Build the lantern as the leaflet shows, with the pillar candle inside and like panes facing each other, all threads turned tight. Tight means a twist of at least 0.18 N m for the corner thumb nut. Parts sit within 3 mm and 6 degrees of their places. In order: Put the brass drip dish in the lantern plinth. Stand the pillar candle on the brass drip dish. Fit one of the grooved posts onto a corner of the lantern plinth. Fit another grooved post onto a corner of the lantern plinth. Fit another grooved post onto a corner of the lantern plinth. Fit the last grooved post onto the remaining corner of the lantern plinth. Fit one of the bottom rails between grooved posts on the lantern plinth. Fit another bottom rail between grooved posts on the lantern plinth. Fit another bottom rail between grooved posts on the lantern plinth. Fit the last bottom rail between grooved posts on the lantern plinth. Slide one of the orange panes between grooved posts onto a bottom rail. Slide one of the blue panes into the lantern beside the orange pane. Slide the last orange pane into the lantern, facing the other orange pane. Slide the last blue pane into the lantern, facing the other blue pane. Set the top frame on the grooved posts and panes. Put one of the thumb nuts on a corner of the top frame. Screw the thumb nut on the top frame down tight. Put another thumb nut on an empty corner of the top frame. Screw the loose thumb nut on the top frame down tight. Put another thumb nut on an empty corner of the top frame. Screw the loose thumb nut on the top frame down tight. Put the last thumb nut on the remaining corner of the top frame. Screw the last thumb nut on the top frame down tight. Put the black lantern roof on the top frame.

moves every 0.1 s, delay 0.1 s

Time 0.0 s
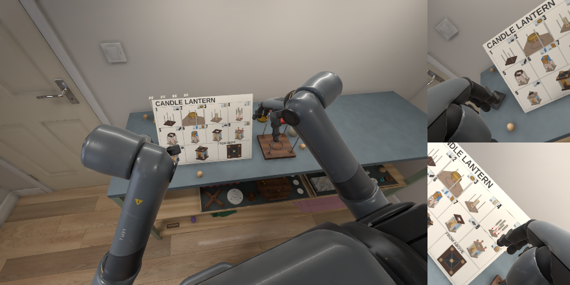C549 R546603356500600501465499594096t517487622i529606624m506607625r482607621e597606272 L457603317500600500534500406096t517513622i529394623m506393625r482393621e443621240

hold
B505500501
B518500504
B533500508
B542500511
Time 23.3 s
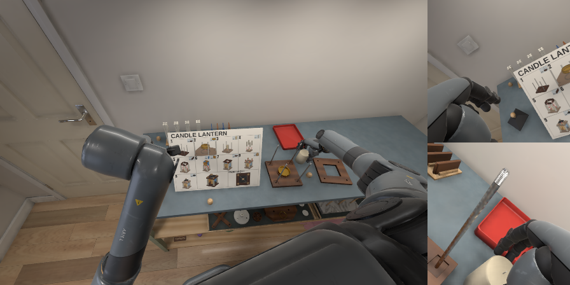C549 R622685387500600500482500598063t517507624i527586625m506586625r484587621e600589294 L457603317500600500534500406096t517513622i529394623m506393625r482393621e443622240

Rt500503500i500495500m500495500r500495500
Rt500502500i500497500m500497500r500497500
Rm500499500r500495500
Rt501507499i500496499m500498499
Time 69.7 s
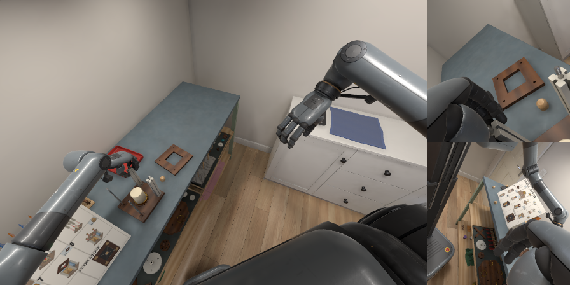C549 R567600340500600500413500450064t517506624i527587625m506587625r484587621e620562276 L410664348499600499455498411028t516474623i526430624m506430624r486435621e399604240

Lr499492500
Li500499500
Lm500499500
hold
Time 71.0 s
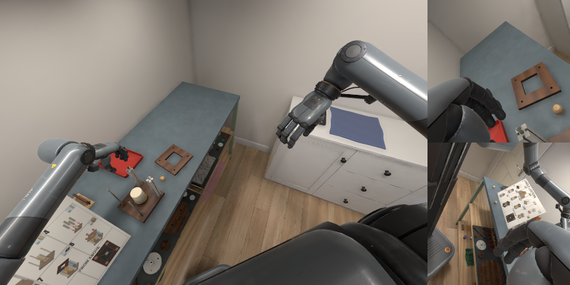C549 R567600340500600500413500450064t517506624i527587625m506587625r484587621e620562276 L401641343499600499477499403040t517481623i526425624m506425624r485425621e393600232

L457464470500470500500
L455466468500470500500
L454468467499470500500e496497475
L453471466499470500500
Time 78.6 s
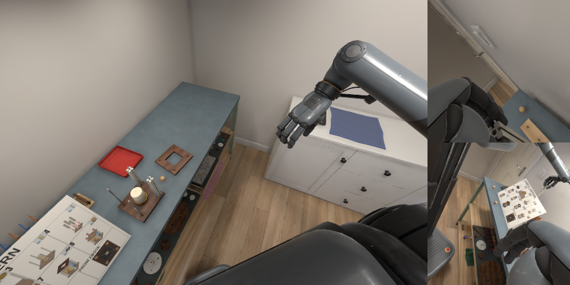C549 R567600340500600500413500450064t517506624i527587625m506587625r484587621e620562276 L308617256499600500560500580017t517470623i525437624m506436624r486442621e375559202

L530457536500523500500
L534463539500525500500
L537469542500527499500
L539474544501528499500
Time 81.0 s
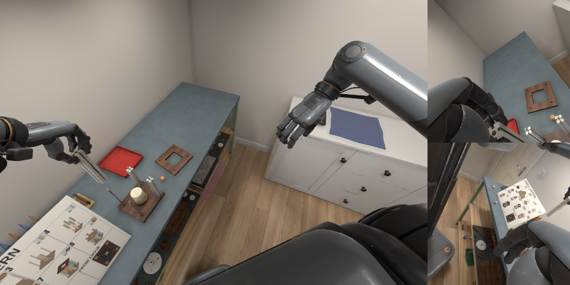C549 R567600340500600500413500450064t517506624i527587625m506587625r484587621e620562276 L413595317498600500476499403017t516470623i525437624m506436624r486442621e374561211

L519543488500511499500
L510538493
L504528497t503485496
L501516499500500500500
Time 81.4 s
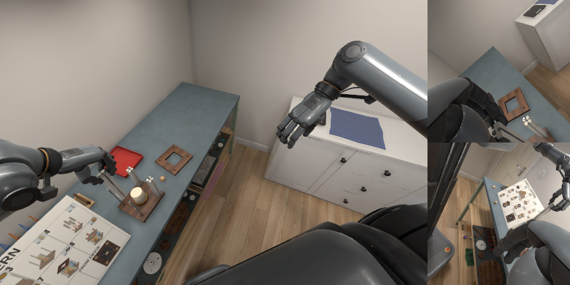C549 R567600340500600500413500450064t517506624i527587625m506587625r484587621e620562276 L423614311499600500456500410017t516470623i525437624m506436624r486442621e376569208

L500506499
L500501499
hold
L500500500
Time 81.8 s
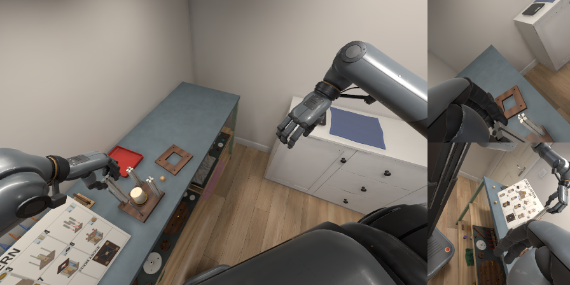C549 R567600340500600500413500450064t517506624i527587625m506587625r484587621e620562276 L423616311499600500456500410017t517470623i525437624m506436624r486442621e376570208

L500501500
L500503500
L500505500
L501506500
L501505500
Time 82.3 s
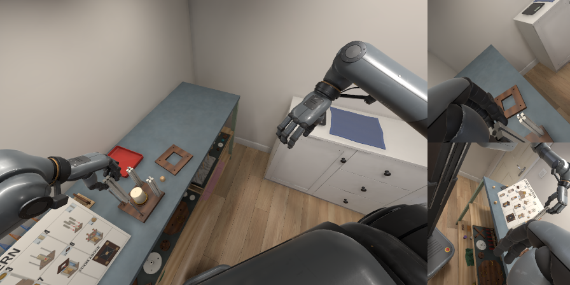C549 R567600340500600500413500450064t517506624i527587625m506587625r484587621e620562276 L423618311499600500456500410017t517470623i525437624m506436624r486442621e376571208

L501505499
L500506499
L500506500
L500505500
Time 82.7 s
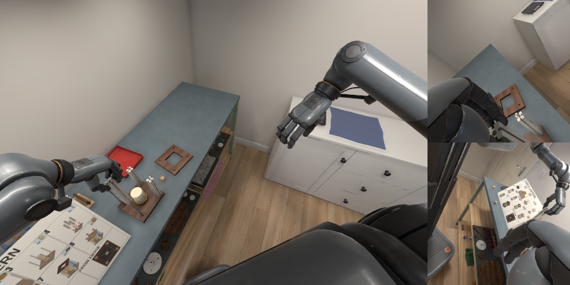C549 R567600340500600500413500450064t517506624i527587625m506587625r484587621e620562276 L423620311499600500456500410017t517470623i525437624m506436624r486442621e376572208

L500505500
L500504500
hold
hold
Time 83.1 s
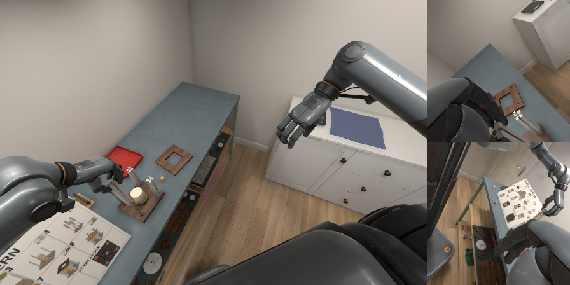C549 R567600340500600500413500450064t517506624i527587625m506587625r484587621e620562276 L423623311499600500456500410017t517470623i525437624m506436624r486442621e377573207

hold
L500508500
L500517500
L500523500499499499500
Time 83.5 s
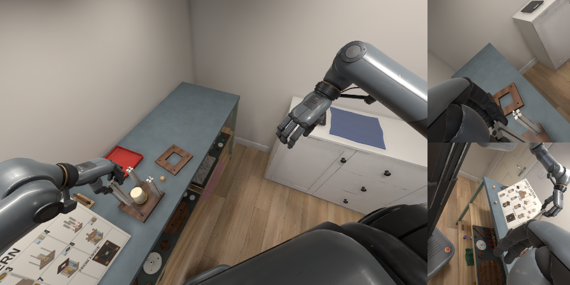C549 R567600340500600500413500450064t517506624i527587625m506587625r484587621e620562276 L423625311499600500456500410017t517470623i525437624m506436624r486442621e377574208

L500526500
L500530500
L500533499
L500534499
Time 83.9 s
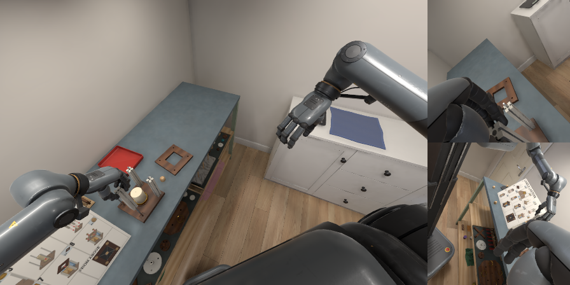C549 R567600340500600500413500450064t517506624i527587625m506587625r484587621e620562276 L423639311500600499457499410017t517470623i525437624m506436624r486442621e380582207

L500534499
L500534500
L501534500
L501531499
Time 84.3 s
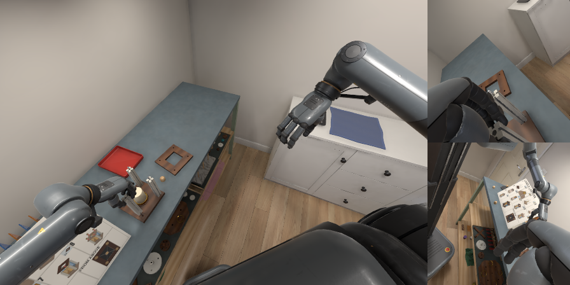C549 R567600340500600500413500450064t517506624i527587625m506587625r484587621e620562276 L423653311500600499457499410017t517470623i525437624m506436624r486442621e383587207

L501525499
L501518499
L501511499
L501505499
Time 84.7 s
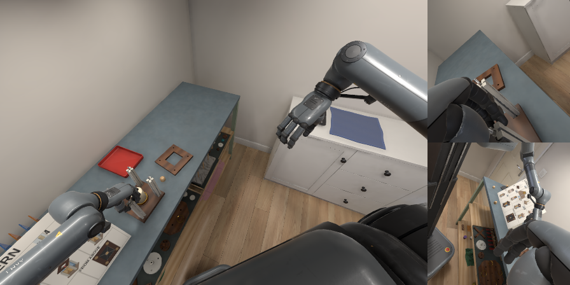C549 R567600340500600500413500450064t517506624i527587625m506587625r484587621e620562276 L423663311500600499457499410017t517470623i525437624m506436624r486442621e386592208

hold
hold
L501501499500498500500
L501501499500495500500
L500501499500494500500
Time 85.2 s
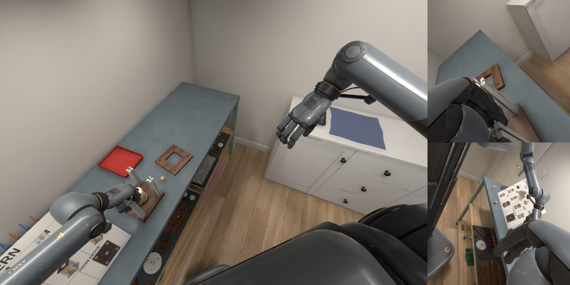C549 R567600340500600500413500450064t517506624i527587625m506587625r484587621e620562276 L423663311499600500459500409017t516470623i525437624m506436624r486442621e387594207

L500501499500494500500
hold
L500501499499501499500
L500501499499504500500
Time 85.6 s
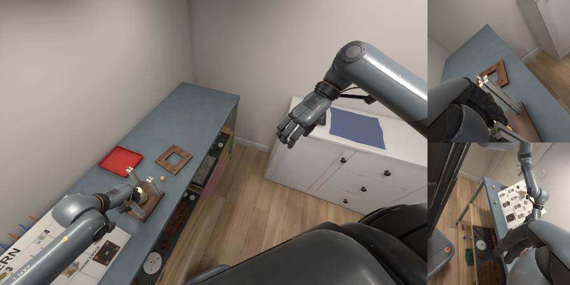C549 R567600340500600500413500450064t517506624i527587625m506587625r484587621e620562276 L423663311499600500464500407017t516470623i525437624m506436624r486442621e388595206

L500501500500505500500
L500501499500506500500
L500501499500507500500
L501501499499507500500
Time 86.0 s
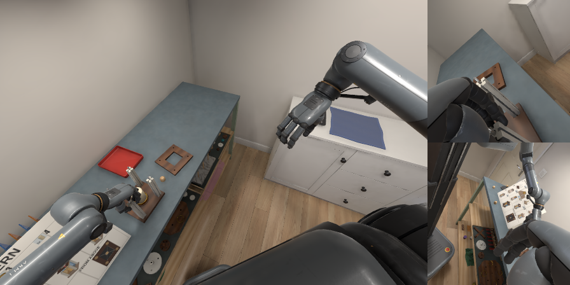C549 R567600340500600500413500450064t517506624i527587625m506587625r484587621e620562276 L423663311499600500456500410017t517470623i525437624m506436624r486442621e386592208

L501501499499506500500
L500501499500504500500
hold
L501501499499498499500
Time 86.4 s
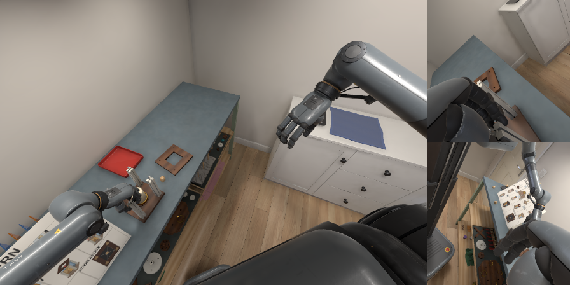C549 R567600340500600500413500450064t517506624i527587625m506587625r484587621e620562276 L423663311499600500450500413017t517470623i525437624m506437624r486442621e385591209

L501501499499495499500
L500501499500495500500
L500501499500496500500
L500501499500497500500
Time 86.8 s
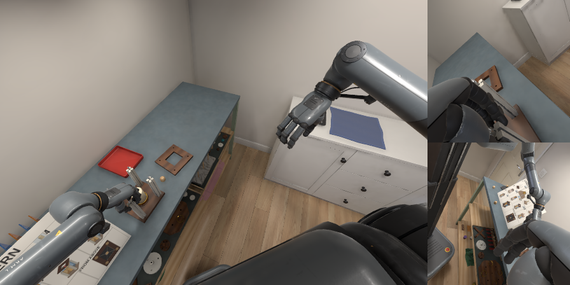C549 R567600340500600500413500450064t517506624i527587625m506587625r484587621e620562276 L423663311500600500455500411017t517470623i525437624m506437624r486442621e386593208

hold
hold
L500500500500500500500
hold
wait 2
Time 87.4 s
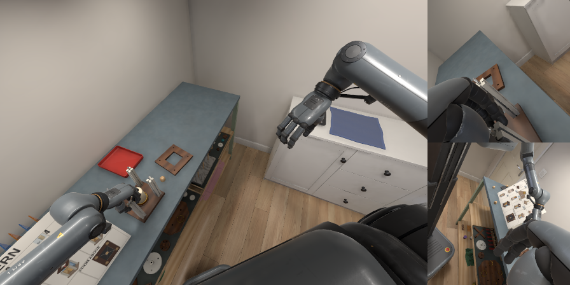C549 R567600340500600500413500450064t517506624i527587625m506587625r484587621e620562276 L423663311499600500457500410017t517470623i525437624m506436624r486442621e386593207

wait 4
L500500500t503486496
Lt502493498i500505499m500503499
Lt499500500i500499500m500499500
Lt500501500r500499500
Lt500501500i500498500m500498500r500498500
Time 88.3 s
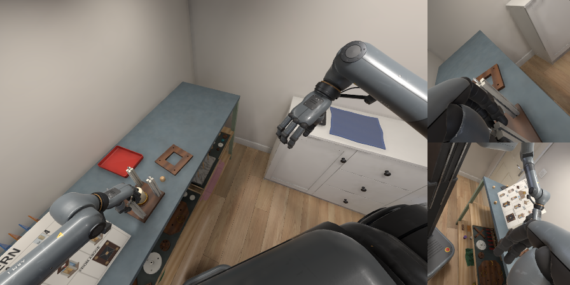C549 R567600340500600500413500450064t517506624i527587625m506587625r484587621e620562276 L423663311500600500457500410019t517471623i525436625m506436624r486442621e386593207

Lt500502500i500498500m500498500r500497500
Lt500503500i500497500m500497500r500496500
Lt500509500i501491500m500491500r499490500
Lr499490500
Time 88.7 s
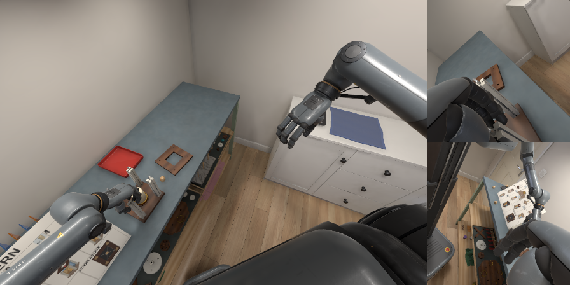C549 R567600340500600500413500450064t517506624i527587625m506587625r484587621e620562276 L423663311499600500457500410025t517474623i525433624m506433624r486438621e386593207

Lr499489500
Lr499492500
Li500499500
Lr500498500
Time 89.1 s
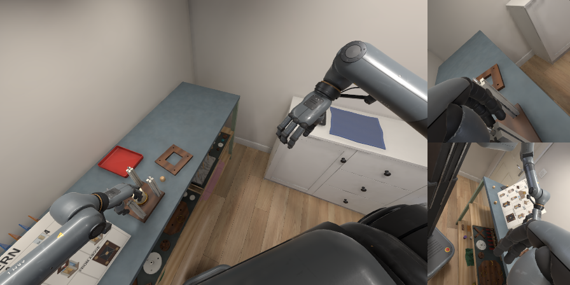C549 R567600340500600500413500450064t517506624i527587625m506587625r484587621e620562276 L423663311499600500457500410039t517481623i526426625m506425624r485425621e386593207

hold
hold
L500492500
L500481500
L499469500
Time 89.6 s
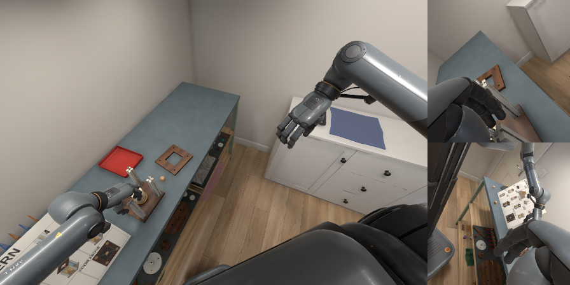C549 R567600340500600500413500450064t517506624i527587625m506587625r484587621e620562276 L423661311500600500457500410040t517482623i526425625m506425624r485425621e386592207

L496460500
L484456503
L468456506
L455458507499496500500
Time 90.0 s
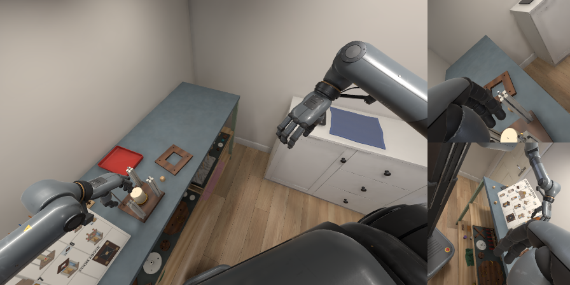C549 R566600340500600500413500450064t517506624i527587625m506587625r484587621e620562276 L418643312499600500457500410040t517482623i526425625m506425624r485425621e381583207

L448461507499488500500
L446464506500480500500
L446467503500472500500
L447471500500468500500
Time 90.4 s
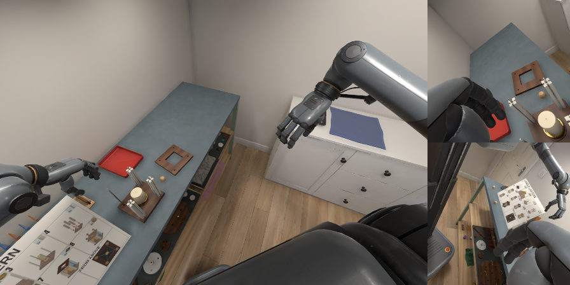C549 R567600340500600500413500450064t517506624i527587625m506587625r484587621e620562276 L393624315500600500485500401040t517482623i526425625m506425624r485425621e376566203

L450476497500467500500
L453481495500467500500
L455485493500467500500
L457488490500467501500
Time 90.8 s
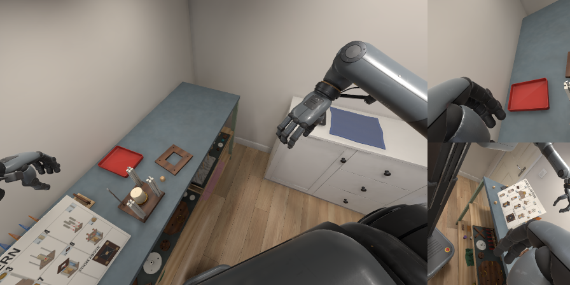C549 R567600340500600500413500450064t517506624i527587625m506587625r484587621e620562276 L374616314500600500528500404040t517482623i526425625m506425624r485425621e376562200

L459491487500467501500
L462495485500467500500e500499500
L464498483499467500500
L465501481499467501500
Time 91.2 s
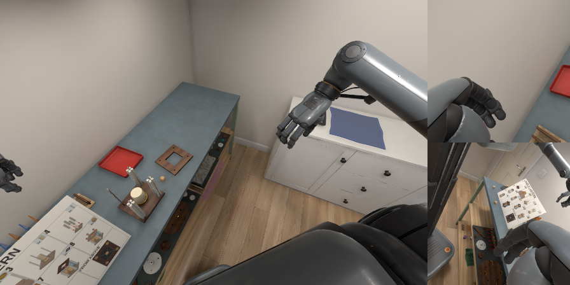C549 R567600340500600500413500450064t517506624i527587625m506587625r484587621e620562276 L354612307501600500575499434040t517482623i526425625m506425624r485425621e376561199

L465505479500467501500
L466508477500467500500
L468511475499467500500
L469515473499467500500
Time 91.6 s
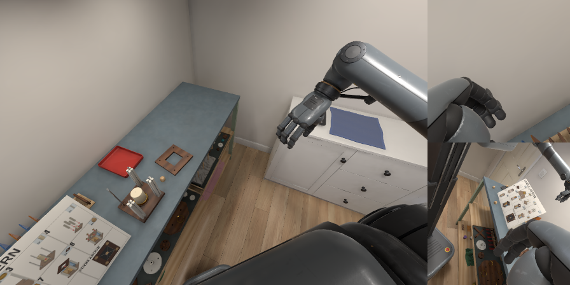C549 R567600340500600500413500450064t517506624i527587625m506587625r484587621e620562276 L339614297501600500598500479040t517482623i526425625m506425624r485425621e376565201

L470518471499467500500e500510507
L470521470499468501500
L470523469499468501500
L472527468499467500500
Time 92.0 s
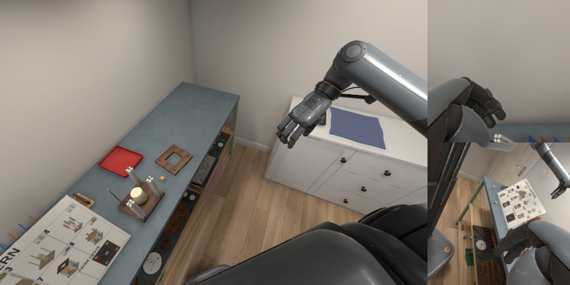C549 R567600340500600500413500450064t517506624i527587625m506587625r484587621e620562276 L327621286500600500597500522040t517482623i526425625m506425624r485425621e376568203

L473531467499467500500
L474535468499468500500
L476539469499468500500
L480539473499470500500
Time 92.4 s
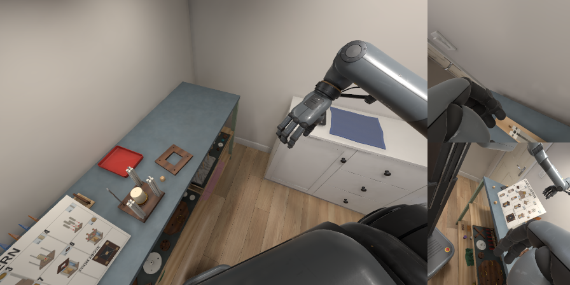C549 R567600340500600500413500450064t517506624i527587625m506587625r484587621e620562276 L313637270501600500570499571040t517482623i526425625m506425624r485425621e379579210

L486537480499473501500
L492531487499479501500
L497522494499486501500
L500512498500493500500
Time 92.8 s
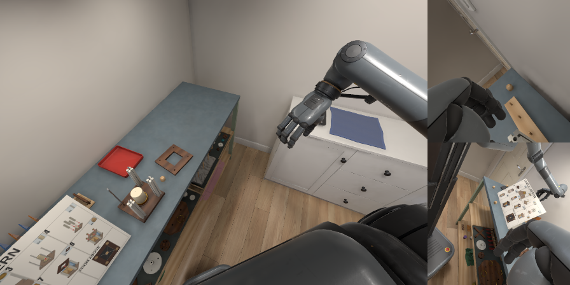C549 R567600340500600500413500450064t517506624i527587625m506587625r484587621e620562276 L309650263500600500543500590040t517482623i526425625m506425624r485425621e382586221

L500504499500497500500
hold
hold
L500502500
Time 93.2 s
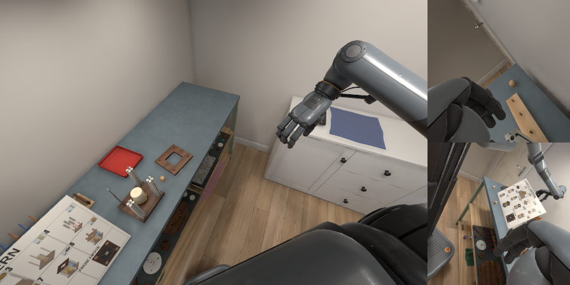C549 R567600340500600500413500450064t517506624i527587625m506587625r484587621e620562276 L308651263500600500540500591040t517482623i526425625m506425624r485425621e382586223

L498509498
L497516497
L498519497
L499519499
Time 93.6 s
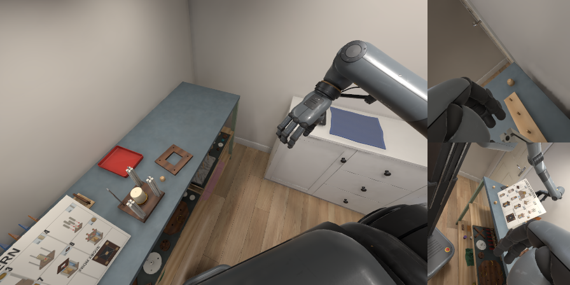C549 R567600340500600500413500450064t517506624i527587625m506587625r484587621e620562276 L307656262500600500541500591040t517482623i526425625m506425624r485425621e382587224

L500517500
L501514500
L500508500
L500502500
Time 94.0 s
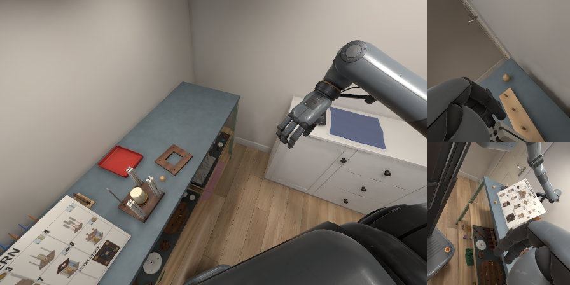C549 R567600340500600500413500450064t517506624i527587625m506587625r484587621e620562276 L307663262500600500541500591040t517482623i526425625m506425624r485425621e384590228

hold
hold
Lt500498500i500502500m500503500r500503500
Lt500492500i499508500m500508500r501509500
Lt500489500i499511500m500512500r501513500
